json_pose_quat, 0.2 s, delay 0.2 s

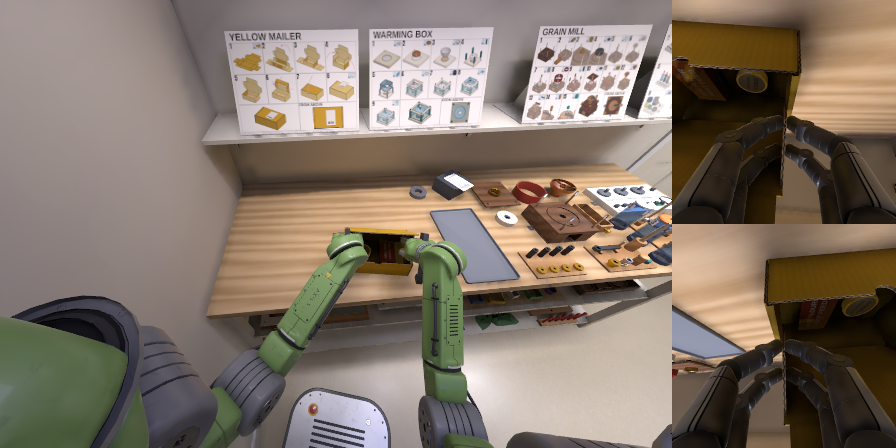R 591 -154 128, 70 7 -71, -7 100 3, 0, tips 19 -7 147, 18 8 146, -18 7 147, -18 -8 147. L 573 57 132, 71 7 -71, -13 99 -3, 0, tips 18 8 146, 18 -7 146, -18 -8 146, -18 7 146. Base. Head 10 48. Camera 109 13 733, 66 12 -74, 18 -98 0
{"right": {"position": [0.591, -0.154, 0.128], "rotation": [0.380, -0.025, 0.924, 0.027], "gripper": 0.000, "thumb": [0.019, -0.007, 0.147], "index": [0.018, 0.008, 0.146], "middle": [-0.018, 0.007, 0.147], "ring": [-0.018, -0.008, 0.147]}, "left": {"position": [0.573, 0.057, 0.132], "rotation": [0.384, -0.064, 0.921, 0.012], "gripper": 0.000, "thumb": [0.018, 0.008, 0.146], "index": [0.018, -0.007, 0.146], "middle": [-0.018, -0.008, 0.146], "ring": [-0.018, 0.007, 0.146]}, "base": [0.000, 0.000, 0.000], "head": [0.176, 0.839]}

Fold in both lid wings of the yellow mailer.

{"right": {"position": [0.585, -0.155, 0.112], "rotation": [0.451, -0.024, 0.892, 0.029], "gripper": 0.001, "thumb": [0.019, -0.002, 0.145], "index": [0.018, 0.003, 0.144], "middle": [-0.018, -0.002, 0.143], "ring": [-0.018, 0.000, 0.144]}, "left": {"position": [0.566, 0.057, 0.113], "rotation": [0.452, -0.058, 0.890, 0.012], "thumb": [0.018, 0.003, 0.145], "index": [0.018, -0.004, 0.145], "middle": [-0.018, -0.002, 0.144], "ring": [-0.018, 0.002, 0.144]}}
